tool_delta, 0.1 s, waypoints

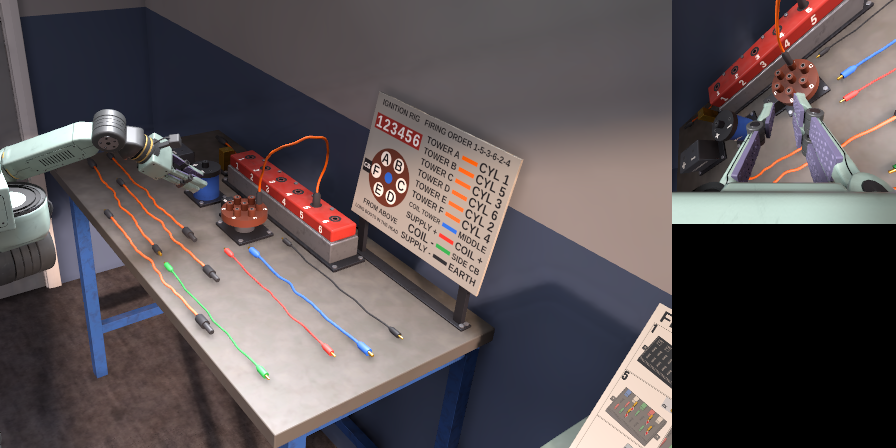R -285 746 1480, 65 63 43, 14 45 -88, 23. Base. Camera 909, 3 50 87, 100 -7 0

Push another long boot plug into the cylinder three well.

R501500500 B500505500
